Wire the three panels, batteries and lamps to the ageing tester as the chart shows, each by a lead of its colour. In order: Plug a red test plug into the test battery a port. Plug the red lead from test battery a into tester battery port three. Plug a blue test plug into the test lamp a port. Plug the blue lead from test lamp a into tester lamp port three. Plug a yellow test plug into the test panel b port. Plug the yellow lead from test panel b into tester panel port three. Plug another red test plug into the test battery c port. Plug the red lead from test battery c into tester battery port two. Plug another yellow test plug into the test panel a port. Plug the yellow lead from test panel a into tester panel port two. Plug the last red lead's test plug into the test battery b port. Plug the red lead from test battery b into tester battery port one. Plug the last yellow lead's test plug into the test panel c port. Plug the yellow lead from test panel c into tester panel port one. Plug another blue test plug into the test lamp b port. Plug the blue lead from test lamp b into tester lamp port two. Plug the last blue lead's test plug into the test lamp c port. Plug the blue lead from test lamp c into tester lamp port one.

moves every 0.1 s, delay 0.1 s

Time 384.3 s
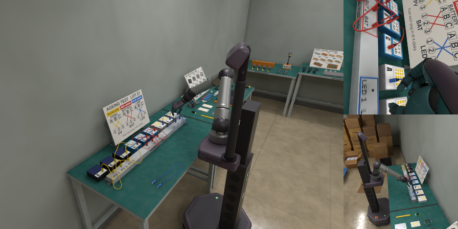C528 R504718665485595528407496462012t515528625i515566625m506544574r490540566l478539560e589617618

R455499439485515505500
R457499435484515505500
R461499432483515505500
R464499431483515505500
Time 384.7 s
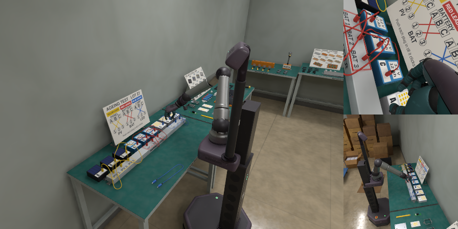C528 R491718648485598516403488478012t515528625i515566625m506544574r490540566l478539560e584614615

R468500429482514504500
R472500428482514504500
R475500427482514504500
R479500426482514503500
